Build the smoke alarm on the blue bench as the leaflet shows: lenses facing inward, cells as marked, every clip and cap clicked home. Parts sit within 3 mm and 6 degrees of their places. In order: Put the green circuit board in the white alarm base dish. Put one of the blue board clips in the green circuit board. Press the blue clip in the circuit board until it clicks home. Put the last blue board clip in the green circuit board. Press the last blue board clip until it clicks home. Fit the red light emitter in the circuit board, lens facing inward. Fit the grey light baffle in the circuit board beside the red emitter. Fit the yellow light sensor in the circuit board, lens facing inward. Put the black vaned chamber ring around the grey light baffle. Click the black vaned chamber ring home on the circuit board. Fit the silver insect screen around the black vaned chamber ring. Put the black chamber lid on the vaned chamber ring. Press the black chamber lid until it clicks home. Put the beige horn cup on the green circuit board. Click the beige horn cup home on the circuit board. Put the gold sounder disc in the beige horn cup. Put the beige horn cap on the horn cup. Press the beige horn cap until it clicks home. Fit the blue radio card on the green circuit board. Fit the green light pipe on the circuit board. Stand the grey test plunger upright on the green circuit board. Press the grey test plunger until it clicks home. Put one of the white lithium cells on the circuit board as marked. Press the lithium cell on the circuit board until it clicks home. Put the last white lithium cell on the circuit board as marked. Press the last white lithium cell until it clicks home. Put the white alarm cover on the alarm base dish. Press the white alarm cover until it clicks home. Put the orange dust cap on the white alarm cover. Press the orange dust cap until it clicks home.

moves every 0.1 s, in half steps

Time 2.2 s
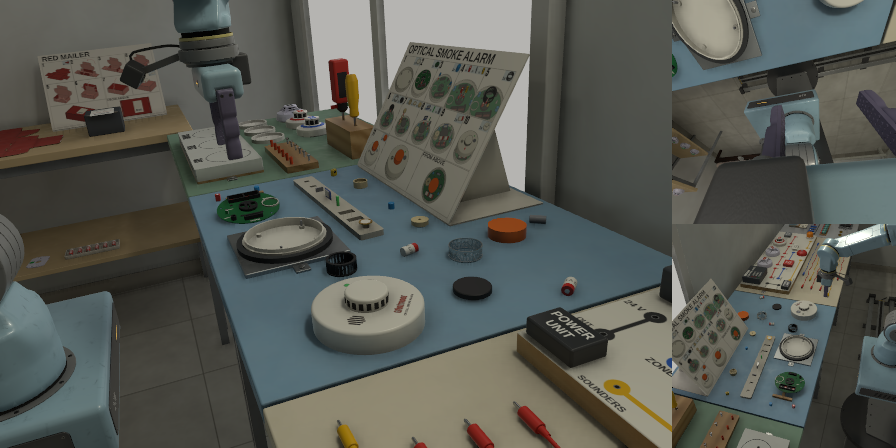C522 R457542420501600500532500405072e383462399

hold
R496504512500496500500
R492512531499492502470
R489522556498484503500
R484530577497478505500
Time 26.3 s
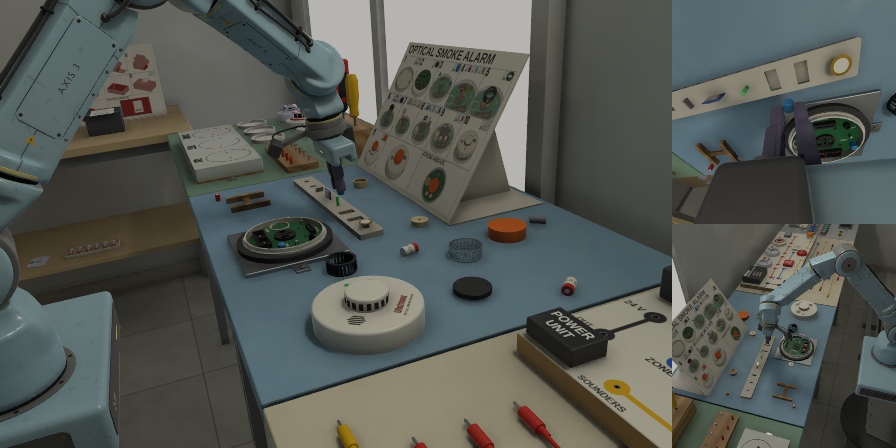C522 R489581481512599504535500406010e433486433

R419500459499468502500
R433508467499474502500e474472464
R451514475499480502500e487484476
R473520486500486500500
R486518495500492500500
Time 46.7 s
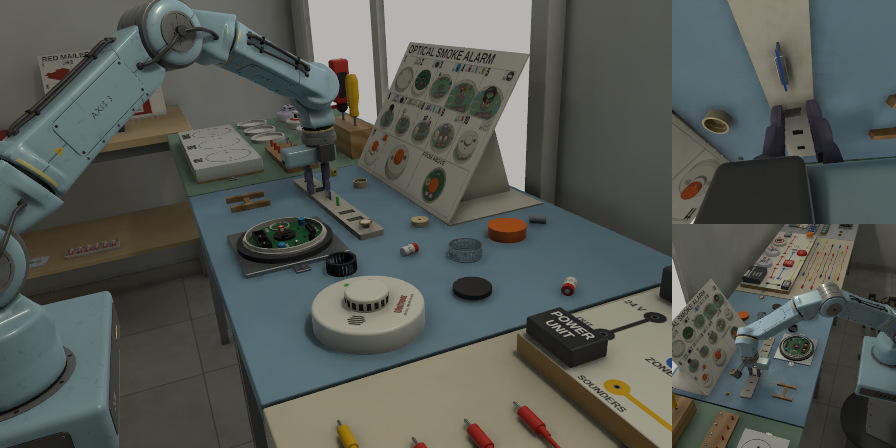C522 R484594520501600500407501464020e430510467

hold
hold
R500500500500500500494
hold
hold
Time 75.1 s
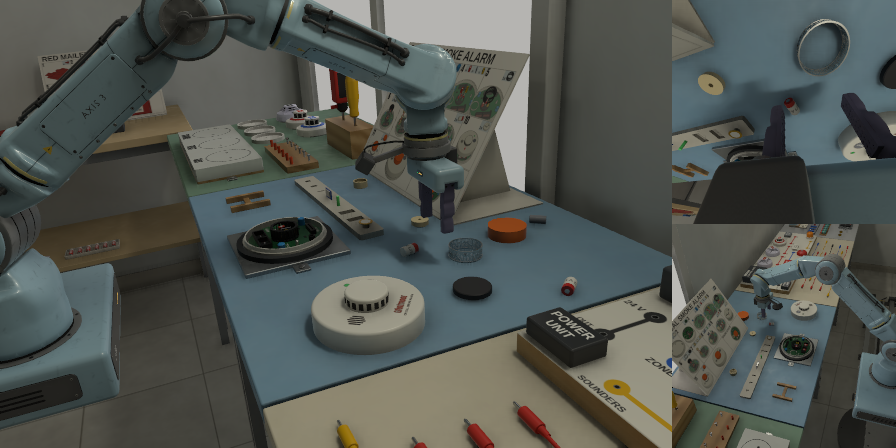C522 R527584445501600499528499404057e451505431

R553520484500494500500
R531522491
R512520497
R503512500
R500510500
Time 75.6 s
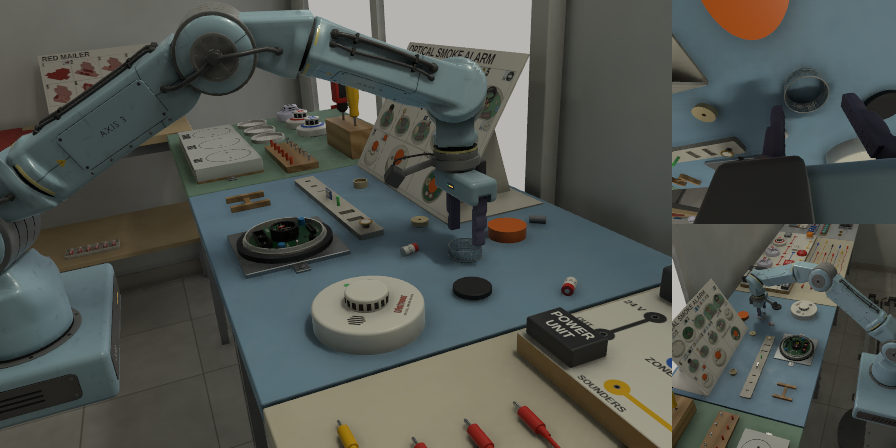C522 R534589442501600499531499405057e457514431

hold
hold
R502500501500498500500
hold
R500500500
hold
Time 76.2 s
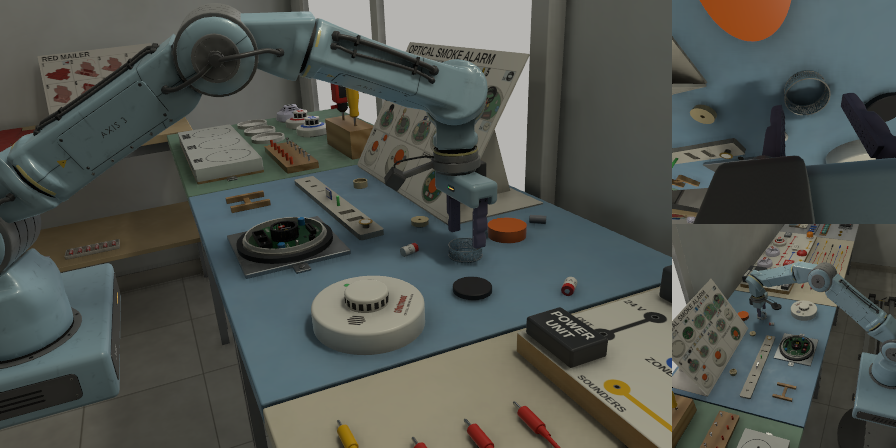C522 R534589443501600499531499405057e457514431

hold
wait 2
R500510500
R502520501
R502524501
R500520500
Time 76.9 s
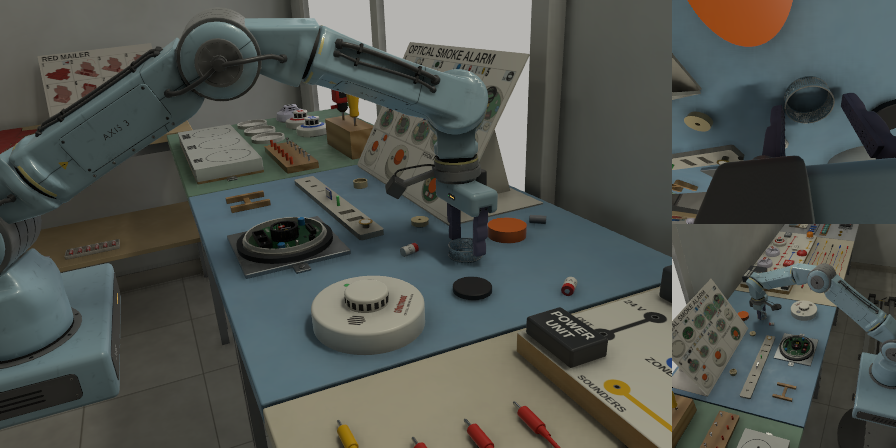C522 R535593443501600499531499405057e458515431

R500512497
R501506498
R501502498
hold
R500500500500500500490
R500500500
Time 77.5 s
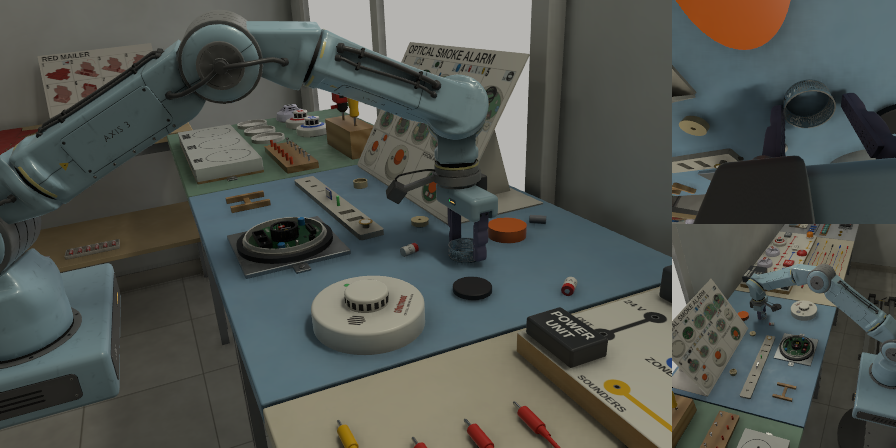C522 R535594442501600499531499405057e458516431

hold
hold
R500500500500500500496
hold
hold
hold
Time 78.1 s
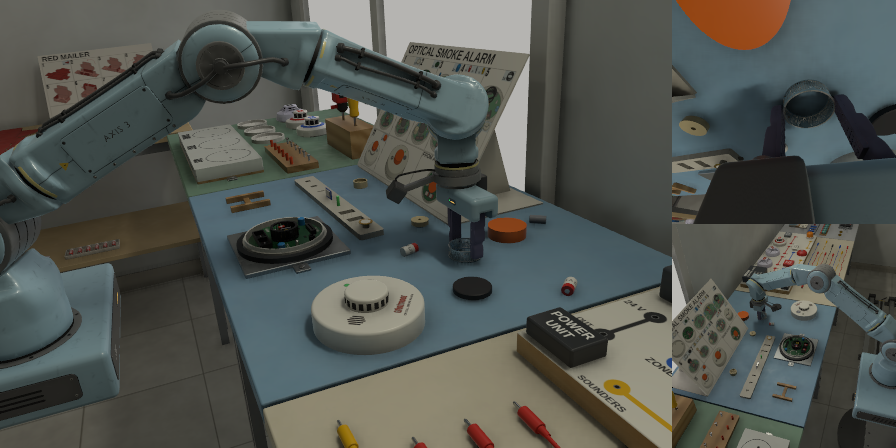C522 R535594442501600499531499405049e458516431

R497478500
R490454503
R465438512
R438440522
R416456531
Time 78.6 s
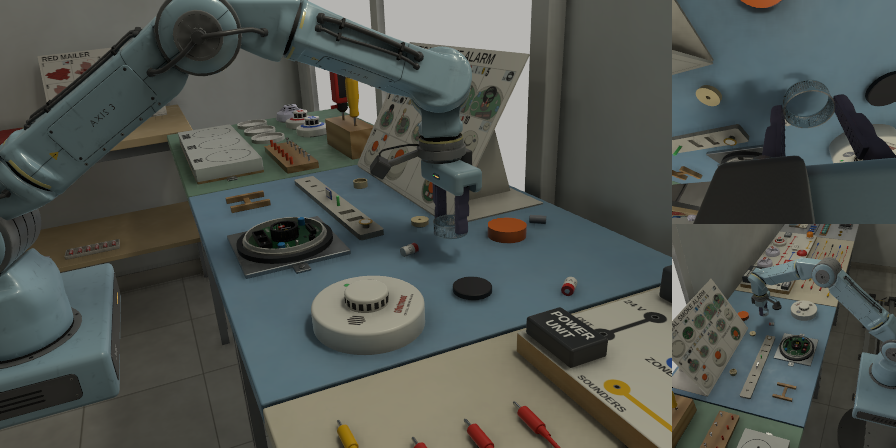C522 R528583445501600499531499405049e451505431

R403478536
R398492535e437430502
R397494534
R398492535
R401494535500498500500
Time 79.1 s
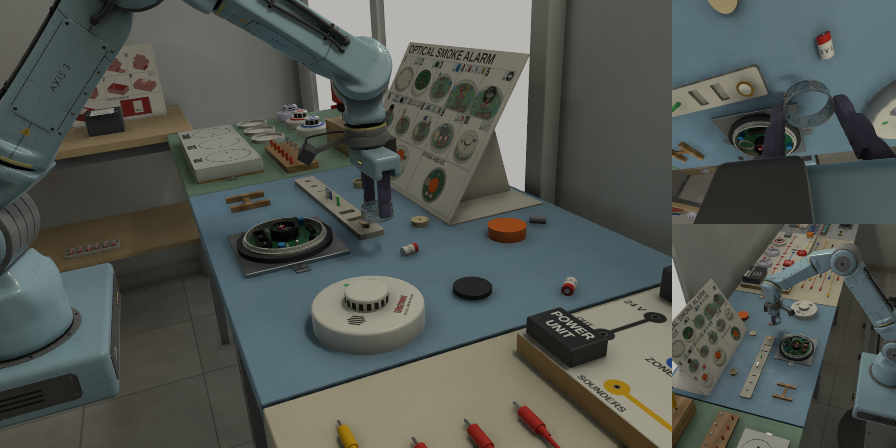C522 R501579454501600500531499405049e434486433

R398494535
R401494535
R401496535
R406496531
R424504527
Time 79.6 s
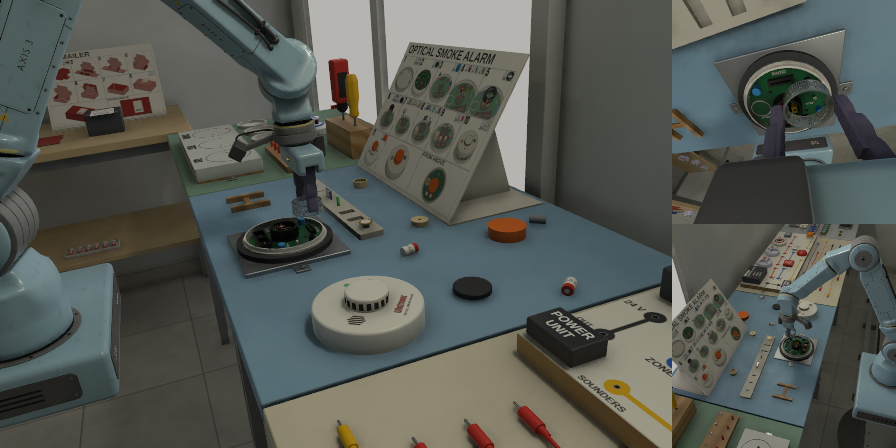C522 R474578464502600500532499405049e417475437

R443512521
R467518511
R485520504
R496516502
R500510500
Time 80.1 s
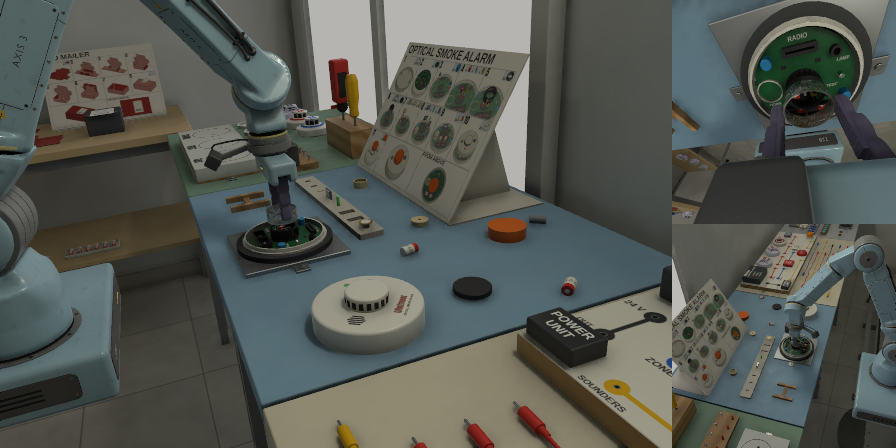C522 R465582467501600500532500405049e414474438

hold
hold
hold
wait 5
R501500498
hold
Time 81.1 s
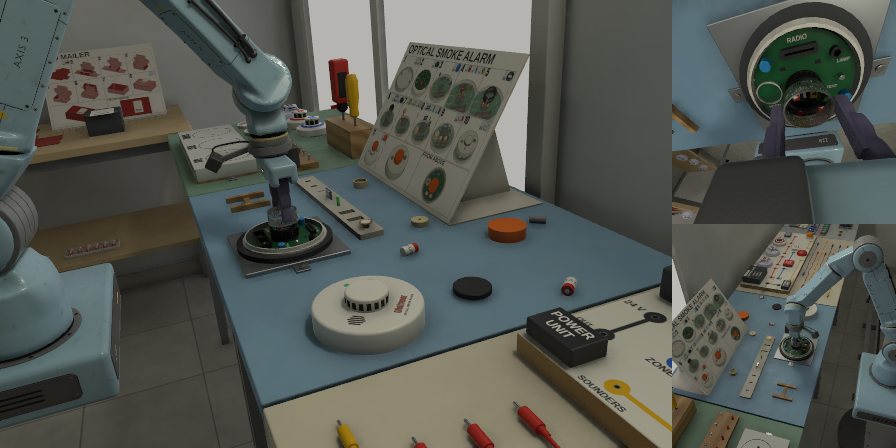C522 R466583467501600500532500405049e415474439

hold
hold
R500506500
R500512500
R500514500
R500510500
